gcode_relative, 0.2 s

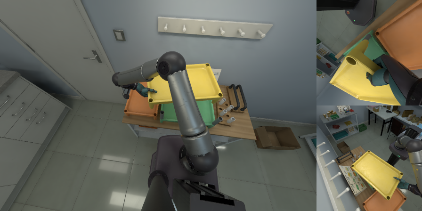R 424 239 384, 24 -97 -3, -2 3 -100, 0, tips 16 49 120, 20 62 125, 4 62 124, -12 62 121, -27 61 110. Base. Camera 8 166 958, 48 7 -88, 14 -99 0

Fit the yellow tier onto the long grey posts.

G91 G1 X6.7 Y-34.9 Z-13.8 A0.3 B-0.1 C-6.1 S0.0
